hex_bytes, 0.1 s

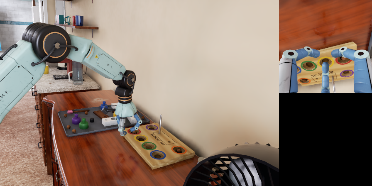R -29 456 856, 8 100 4, 30 -7 95, 32, tips 0 -24 133, 21 12 133, -20 12 133. Base. Camera 1480, 2 30 95, 100 -6 0

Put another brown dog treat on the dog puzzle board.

9547E87E381782A884C5E800800800800800800800800800800800800
